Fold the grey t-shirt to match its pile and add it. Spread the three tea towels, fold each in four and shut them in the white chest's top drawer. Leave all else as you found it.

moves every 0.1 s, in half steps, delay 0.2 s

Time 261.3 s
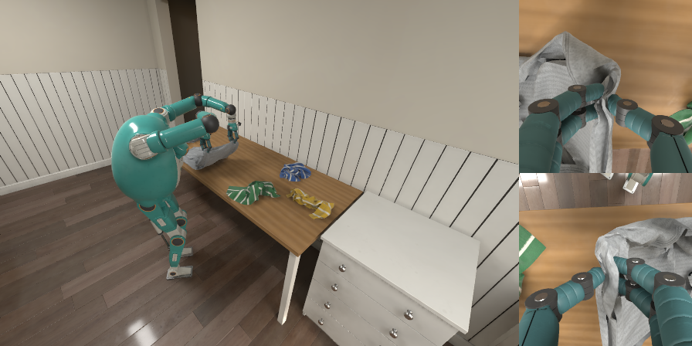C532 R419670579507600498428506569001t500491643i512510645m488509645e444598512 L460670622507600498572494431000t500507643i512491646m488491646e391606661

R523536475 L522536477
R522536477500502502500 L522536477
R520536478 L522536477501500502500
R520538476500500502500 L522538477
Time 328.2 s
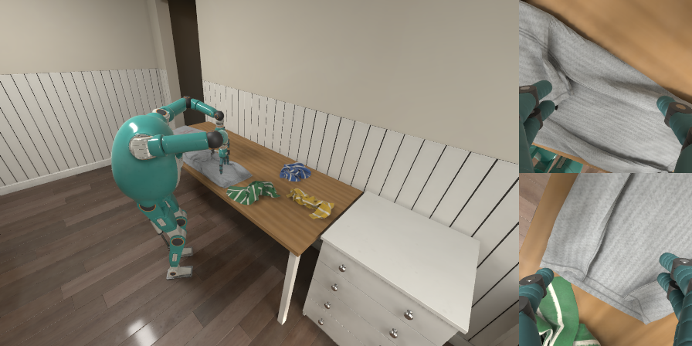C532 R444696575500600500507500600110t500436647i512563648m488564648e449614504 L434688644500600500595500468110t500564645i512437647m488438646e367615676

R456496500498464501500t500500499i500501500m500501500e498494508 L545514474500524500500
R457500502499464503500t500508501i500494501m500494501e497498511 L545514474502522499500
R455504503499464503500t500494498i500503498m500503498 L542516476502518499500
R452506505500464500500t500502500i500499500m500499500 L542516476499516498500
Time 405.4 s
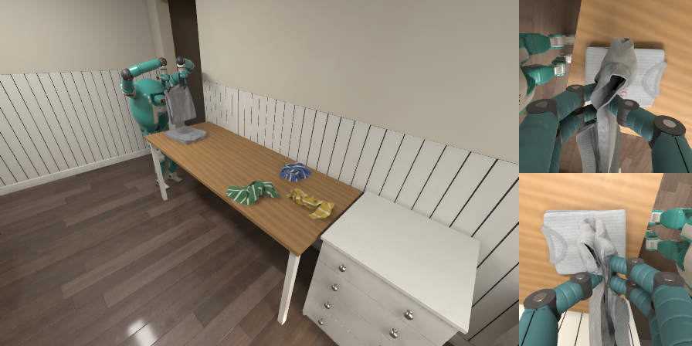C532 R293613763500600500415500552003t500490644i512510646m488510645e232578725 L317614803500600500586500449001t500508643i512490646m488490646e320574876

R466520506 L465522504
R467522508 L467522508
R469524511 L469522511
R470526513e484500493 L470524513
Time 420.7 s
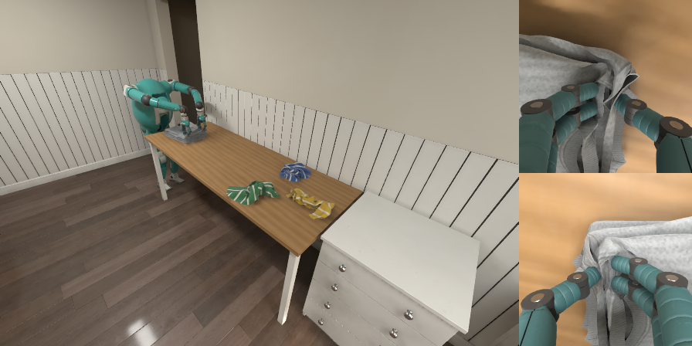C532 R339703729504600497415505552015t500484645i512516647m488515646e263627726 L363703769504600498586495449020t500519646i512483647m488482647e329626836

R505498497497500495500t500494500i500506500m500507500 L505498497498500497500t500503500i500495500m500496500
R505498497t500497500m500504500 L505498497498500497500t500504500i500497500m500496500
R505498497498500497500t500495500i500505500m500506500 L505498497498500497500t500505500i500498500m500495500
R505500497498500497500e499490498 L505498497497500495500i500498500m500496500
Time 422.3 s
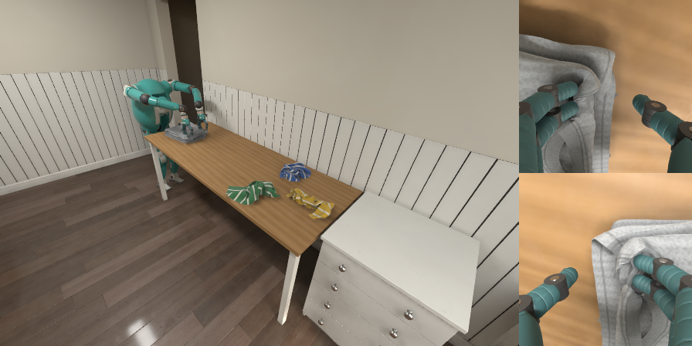C532 R343700727516598490416519551061t500460646i512538647m488538646e261624724 L368701766516598491584482449061t500539646i512462647m488462647e331623839

R503500498t500497500i500504500m500504500 L502500496499500498500t500504500i500496500m500496500
R502500499499500498500 L501500497499500498500
hold
hold
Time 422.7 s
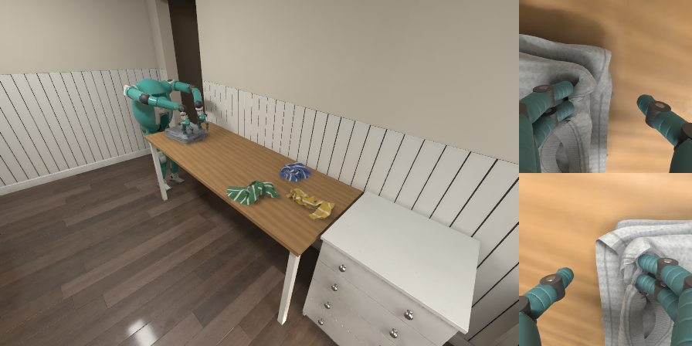C532 R344700726518598489416521551068t500457646i512542647m488542646e261624723 L368700766517598490584480449069t500543646i512458647m488458647e331623839

hold
hold
R506498499 L503498498499500498500
R512498497499500498500 L507496491
R515496498498500497500 L509496488498500497500
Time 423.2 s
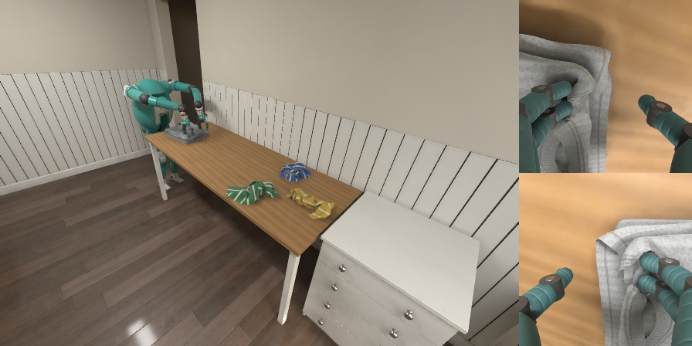C532 R344700726518598489417521551069t500456646i512543647m488542646e261624724 L368700766518598489584479449070t500544646i512457647m488457647e331623839

R519496496497500495500 L510496485497500495500
R522496494497500495500 L514494485497500495500
R524496493495500496500 L518496483497500495500
R525498492495498496500 L519498482496500493500
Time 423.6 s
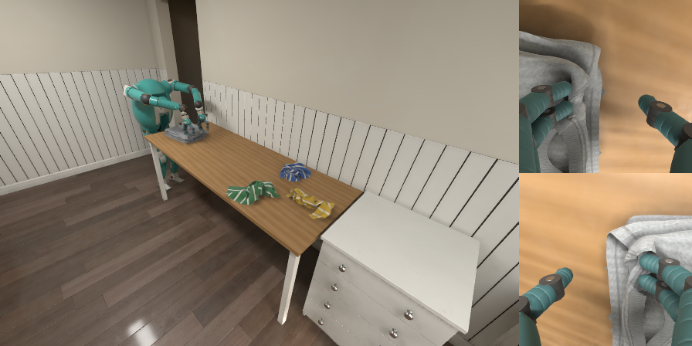C532 R349699725521597487417525550069t500456646i512543647m488543646e263625726 L371699763521597488583476450070t500544646i512457647m488457647e330624836

R527498491496500493500 L521500481496500493500
R527500491496500493500 L522500482496500493500
R524500490496500493500 L520500483496498493500
R520498491496500493500 L518498487496500493500
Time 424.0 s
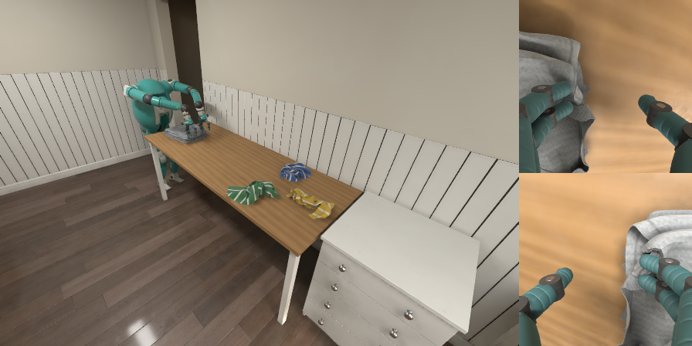C532 R354699723525596484418530549069t500456646i512543647m488543646e266626730 L375699758525596485582470450070t500544646i512457647m488457647e326626832

R515496491496500493500 L513498490496500493500
R509492492497500495500 L510492494497500495500
R506486494498500497500 L507484496498500497500
R504476495 L506476499498500497500
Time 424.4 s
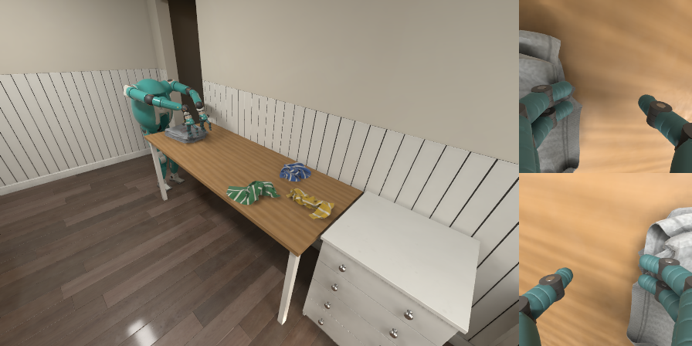C532 R358698721529594482419534548069t500456646i512543647m488543646e267627731 L378698756529594482580466451070t500544646i512457647m488457647e325627830

R502470496499500498500 L506472499
R502468496498500497500 L504468500499500498500
R501470497 L502468499499500498500
R500474500 L501472502
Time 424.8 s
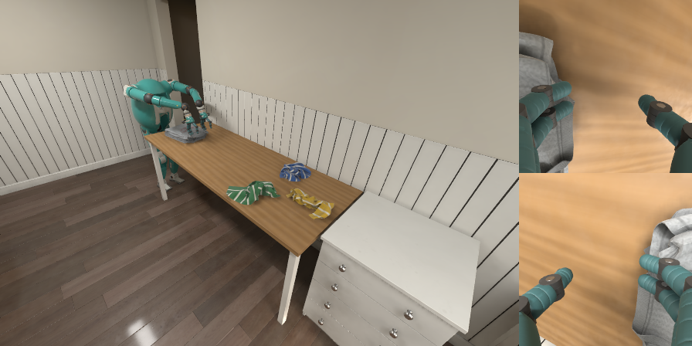C532 R359692720531593481420537548069t500456646i512543647m488543646e266624730 L380692756531593481580464452070t500544646i512457647m488457647e326623831

R500476500501500502500 L502476503501500502500
R497476499502500503500 L500478504
R495476499502500503500 L498478504502500503500
R493476500502500503500e499480498 L497476506502500503500
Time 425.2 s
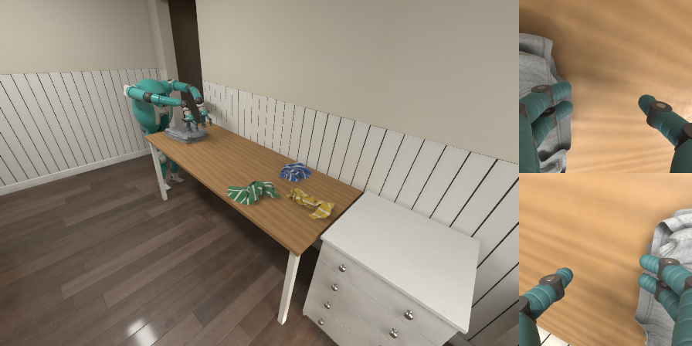C532 R359687720531593481420536548069t500456646i512543647m488543646e266622729 L380687756531593481580464452070t500544646i512457647m488457647e327621832

R492478502502500503500 L497476506502500503500
R491478501502500503500 L495478508502500503500
R489478502502500503500 L493478509503500505500
R487478501502500503500 L492478510
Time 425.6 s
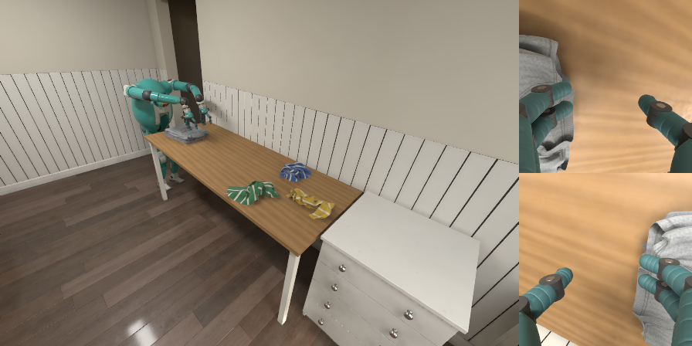C532 R357681720528594483419533549069t500456646i512543647m488543646e265617729 L379681758529594483581467451070t500544646i512457647m488457647e327617833

R485478502502500503500 L491478512502500503500
R484478505502500503500 L490478515502500503500
R483478503503500505500 L489478513502500503500
R481480504 L488480514502500503500
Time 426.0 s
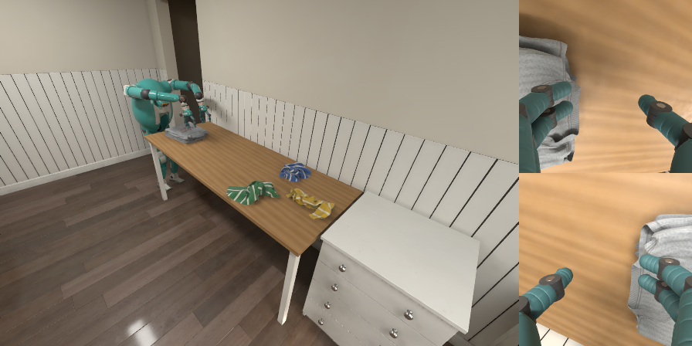C532 R354677721526595484418531549069t500456646i512543647m488543646e264615727 L378677760526595484581469451070t500544646i512457647m488457647e329614835

R480482505502500503500 L485482514503500505500
R481482504502500503500 L488482514
R481484504502500503500 L488484514502500503500
R486488504 L491488512
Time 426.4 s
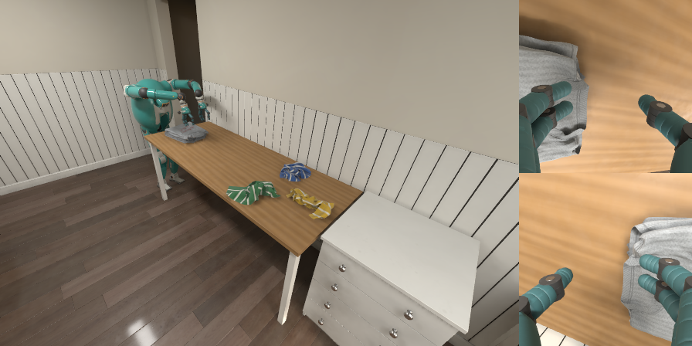C532 R350673722524596485418528549069t500456646i512543647m488543646e261612724 L375673763524596486582473450070t500544646i512457647m488457647e330610839

R490492503501500502500 L492492507
R494496501 L496496505
hold
hold
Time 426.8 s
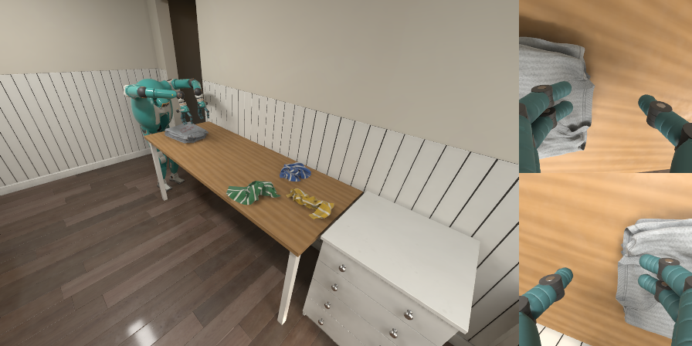C532 R347670722522597486417526550069t500456646i512543647m488543646e259610723 L373671765523596487583474450070t500544646i512457647m488457647e332607842

hold
R493500504501500502500t500498500i500502500m500502500 L493500504501500502500t500502500i500498500m500498500
R484500512t500496500i500504500m500504500 L486500511502500503500t500504500i500496500m500496500
R477500516504500502500t500495500i500504500m500504500 L477500516502500503500t500504500i500496500
R472502519505500504500i500503500m500503500e486488488 L473500521503500505500t500504500i500496500m500496500
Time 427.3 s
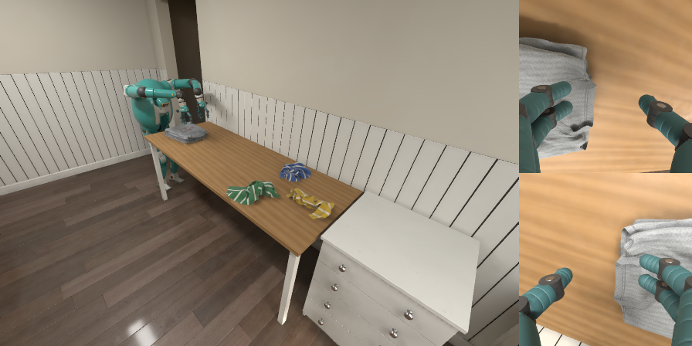C532 R345670723521597487417525550073t500455646i512544647m488544646e258609721 L371671766522597487583475450073t500545646i512455647m488456647e332607844

R468504521503500505500t500495500i500505500m500505500 L469502523503500505500t500505500i500495500m500495500
R466502525503500505500i500504500 L468502524501500506500
R466504525504500507500t500494500i500506500m500506500 L466504525502502508500t500506500i500494500m500494500
R466506525504500507500t500497500i500503500m500503500 L466504525504500507500t500503500i500497500m500497500
